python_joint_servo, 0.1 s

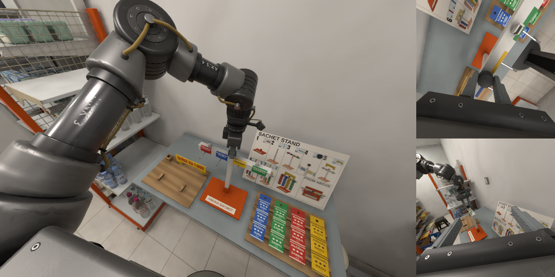R joints -8 55 48 121 -61 31 -106, 428 -405 447, 61 79 -7, 79 -61 -3, 110. L joints 123 -1 -129 90 -51 33 -85, 545 50 321, 0 0 -100, -100 -7 0, 33. Torso joints 828. Base. Head 17 40. Camera 131 25 733, 73 23 -64, 30 -95 0
right.servo_j([-0.145, 0.968, 0.835, 2.119, -1.056, 0.546, -1.843])
right.gripper.move(0.110)
left.servo_j([2.140, -0.011, -2.247, 1.567, -0.889, 0.571, -1.487])
left.gripper.move(0.033)
torso.move(0.828)
base.move(0.000, 0.000, 0.000)
head.move(0.304, 0.700)

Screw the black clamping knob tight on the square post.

right.servo_j([-0.146, 0.967, 0.838, 2.119, -1.057, 0.547, -1.844])
left.servo_j([2.149, -0.019, -2.264, 1.566, -0.868, 0.581, -1.997])
left.gripper.move(0.023)
